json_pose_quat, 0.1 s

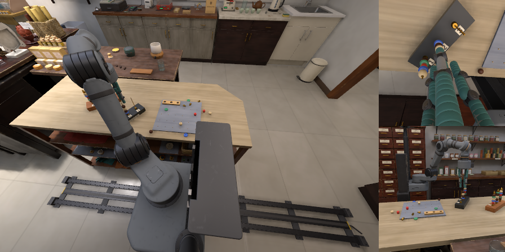R 405 -416 156, 1 -1 -100, -64 -77 0, 30. Camera -52 96 661, 6 -59 -81, -100 -10 0
{"arm": {"position": [0.405, -0.416, 0.156], "rotation": [0.004, 0.940, -0.341, 0.005], "gripper": 0.030}}

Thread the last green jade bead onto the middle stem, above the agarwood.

{"arm": {"position": [0.383, -0.424, 0.175], "rotation": [0.002, 0.940, -0.341, 0.003], "gripper": 0.042}}
